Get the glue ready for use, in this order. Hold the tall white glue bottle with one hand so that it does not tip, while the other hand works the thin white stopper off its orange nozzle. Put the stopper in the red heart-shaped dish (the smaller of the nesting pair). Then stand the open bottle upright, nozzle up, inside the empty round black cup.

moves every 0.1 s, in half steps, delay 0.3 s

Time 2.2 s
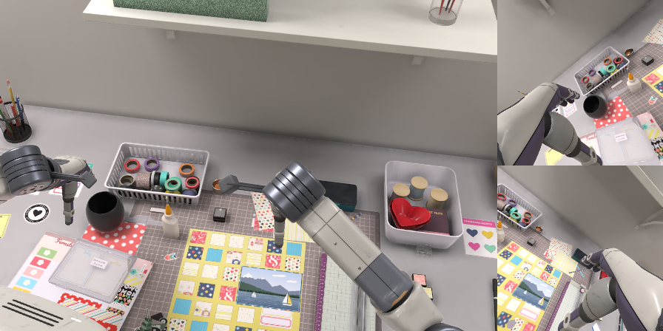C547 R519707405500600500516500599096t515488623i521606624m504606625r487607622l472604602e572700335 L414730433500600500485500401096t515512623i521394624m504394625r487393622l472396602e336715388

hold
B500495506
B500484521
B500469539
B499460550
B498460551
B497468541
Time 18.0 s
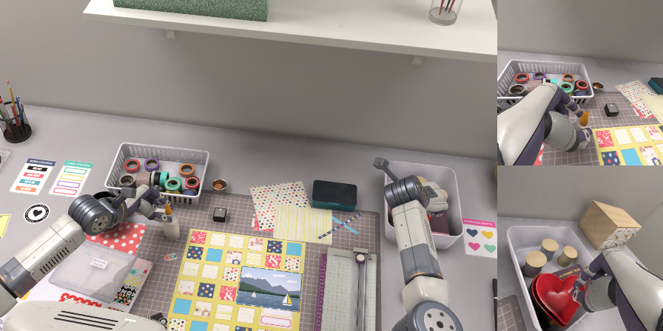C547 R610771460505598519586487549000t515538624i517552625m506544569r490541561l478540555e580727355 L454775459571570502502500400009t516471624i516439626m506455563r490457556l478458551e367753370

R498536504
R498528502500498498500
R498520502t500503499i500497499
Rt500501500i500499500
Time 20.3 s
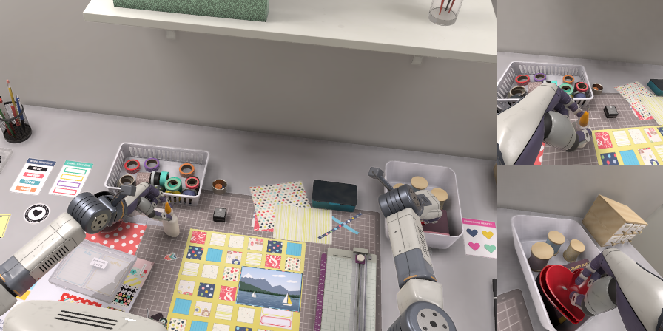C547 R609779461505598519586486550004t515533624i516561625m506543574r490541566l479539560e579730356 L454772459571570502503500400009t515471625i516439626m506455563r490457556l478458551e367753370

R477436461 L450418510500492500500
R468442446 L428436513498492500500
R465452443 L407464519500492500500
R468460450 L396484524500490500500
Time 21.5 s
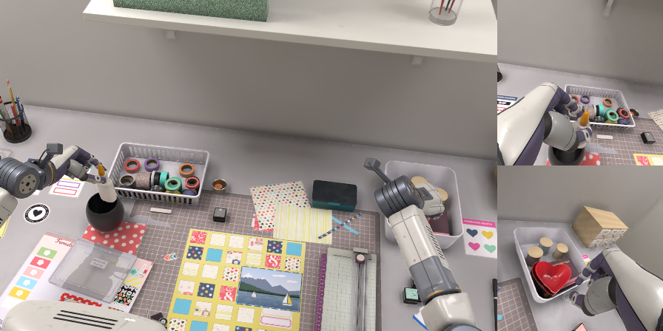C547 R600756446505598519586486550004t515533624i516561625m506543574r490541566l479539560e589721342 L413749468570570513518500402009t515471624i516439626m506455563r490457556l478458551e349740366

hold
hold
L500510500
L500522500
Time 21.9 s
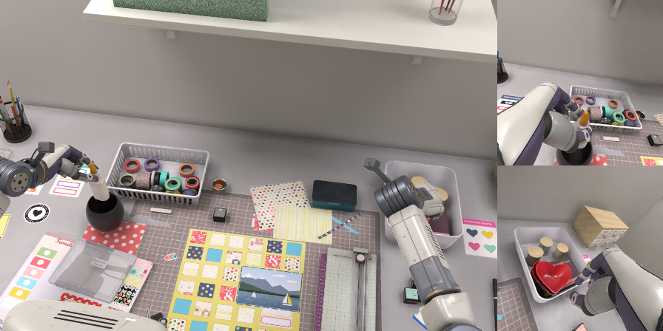C547 R600756446505598519586486550004t515533624i516561625m506543574r490541566l479539560e589721342 L411749469570570514519500402009t515471624i516439626m506455563r490457556l478458551e348739365

L502544500
L502558498
L502574498
L500576498
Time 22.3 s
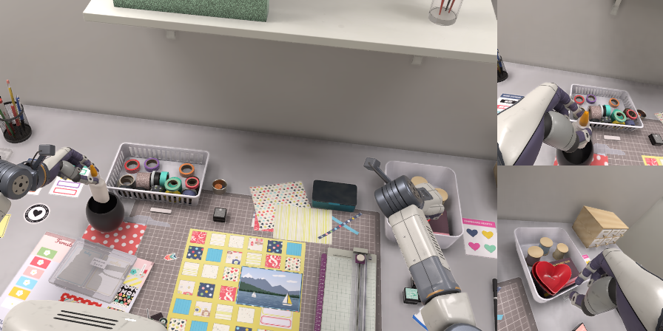C547 R600756446505598519586486550004t515533624i516561625m506543574r490541566l479539560e589721342 L411752469570570514519500402009t515471624i516439626m506455563r490457556l478458551e348740365

L500570498
L500554498
L500536500
L500524500500500502500
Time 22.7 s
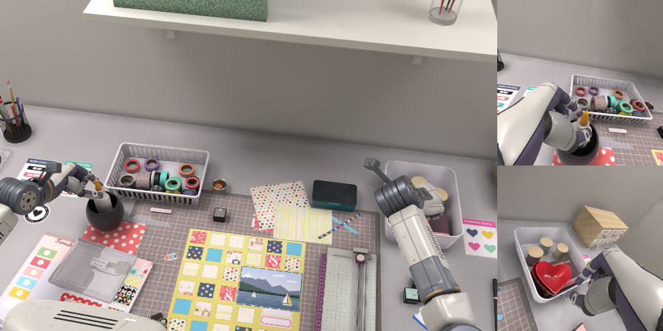C547 R600756446505598519586486550004t515533624i516561625m506543574r490541566l479539560e589721342 L411768468570571513519500402009t515471624i516439626m506455563r490457556l478458551e349747362

L500516500
L500514498
hold
L500502500
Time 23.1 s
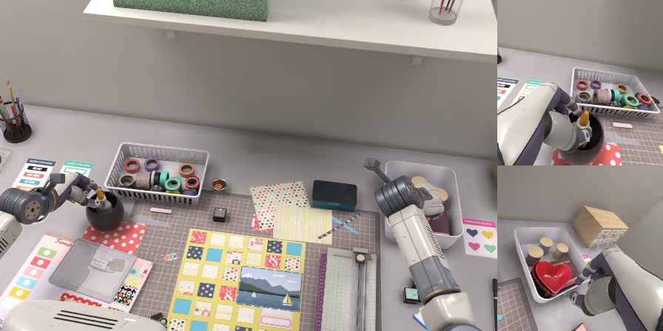C547 R600756446505598519586486550004t515533624i516561625m506543574r490541566l479539560e589721342 L411774468569571513519500402009t515471624i516439626m506455563r490457556l478458551e350750361

L500502500
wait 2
Lt501494498i501507498
Lt499500500i500501500
Lt500502500i500498500
Lt500504500i500496500
Lt500507500i500491500m500500502r500501502l500501501
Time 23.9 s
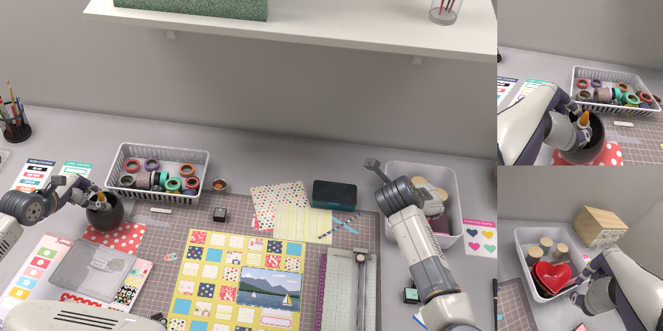C547 R600756446505598519586486550004t515533624i516561625m506543574r490541566l479539560e589721342 L411774468569571513519500402010t516472624i516438626m506455563r490457556l478458551e350750361

Li499491499m500501506r500500504l501503503
Lt499502500i499495500m500500506r500501503l500501504
Lm500500506r500502506l501501503
L500498500m500500502l501501506
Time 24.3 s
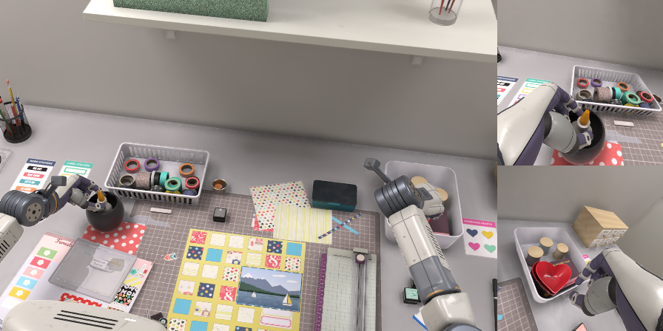C547 R600756446505598519586486550004t515533624i516561625m506543574r490541566l479539560e589721342 L411775468569571513519500402019t516477624i516432626m506455564r490458557l478459551e350750361

Lt500499500m500500502r500500503
L498496500m500500502r500500502
L496492500r500500502
L490484499m500500502
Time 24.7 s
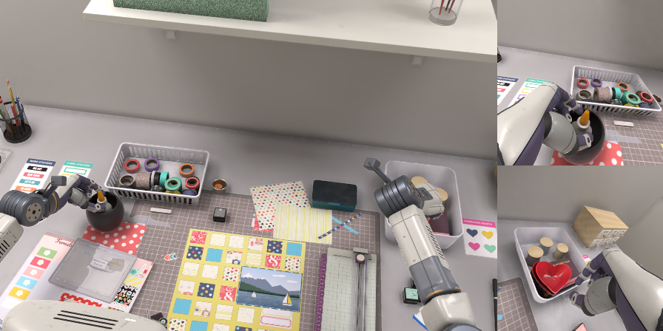C547 R600756446505598519586486550004t515533624i516561625m506543574r490541566l479539560e589721342 L411775468569571513519500402021t515478624i515429626m506456570r490460563l479461557e350750361

L482476498m500500502e484484498
L474466495r500500501
L470460494
L468452494t500507500i500493500m500501501
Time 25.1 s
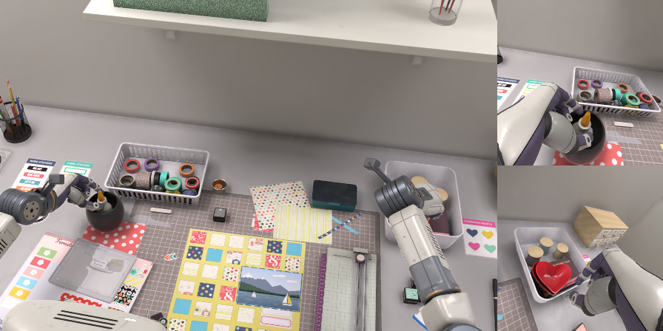C547 R600756446505598519586486550004t515533624i516561625m506543574r490541566l479539560e589721342 L410773468569571513519500402020t515477624i515429626m506456572r490460565l479461559e350749361

L466444494
L465440494
L466438494
L471446492
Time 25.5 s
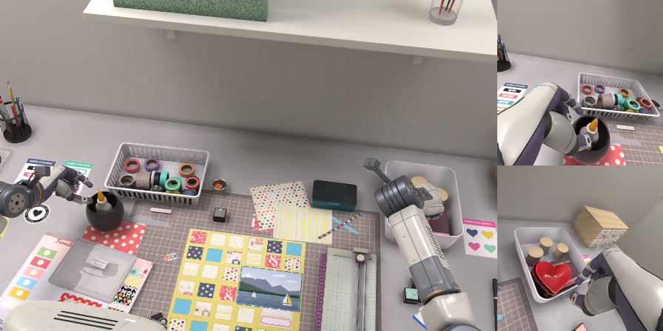C547 R600756446505598519586486550004t515533624i516561625m506543574r490541566l479539560e589721342 L404764467569571514519500402024t515480624i515425626m506456574r490460566l479461559e346745360

L476452495
L482468496
L488478499
L494488499
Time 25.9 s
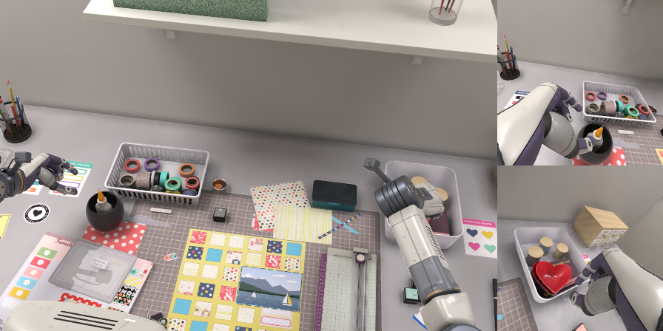C547 R600756446505598519586486550004t515533624i516561625m506543574r490541566l479539560e589721342 L397752465569571514519500402030t515484624i515422626m506457574r490460566l479461559e341740359

hold
hold
L500500500
hold
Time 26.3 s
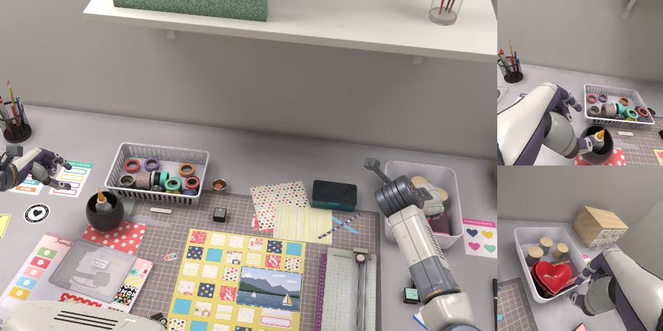C547 R600756446505598519586486550004t515533624i516561625m506543574r490541566l479539560e589721342 L395749465569571513519500402030t515484624i515422626m506457574r490460566l479461559e341739359

hold
hold
hold
hold
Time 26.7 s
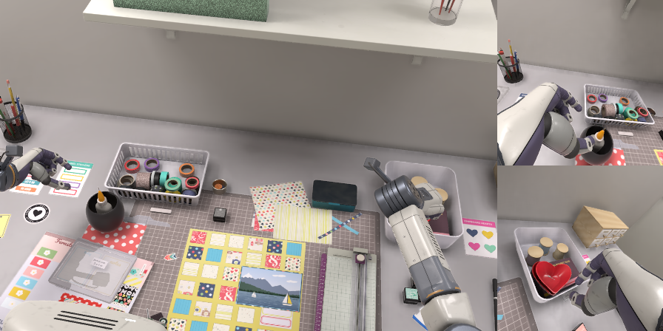C547 R600756446505598519586486550004t515533624i516561625m506543574r490541566l479539560e589721342 L395749465569571513519500402030t515484624i515422626m506457574r490460566l479461559e341738359

hold
hold
hold
hold
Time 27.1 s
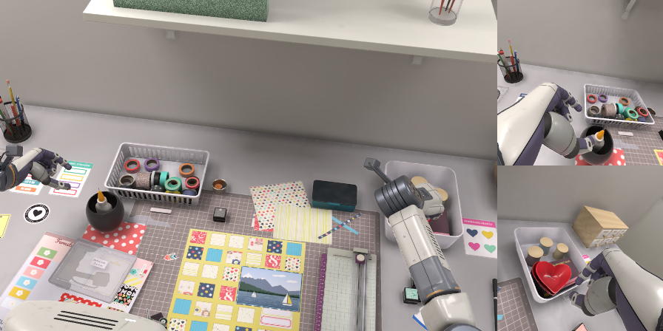C547 R600756446505598519586486550004t515533624i516561625m506543574r490541566l479539560e589721342 L395749465569571513519500402030t515484624i515422626m506457574r490460566l479461559e341738359

done
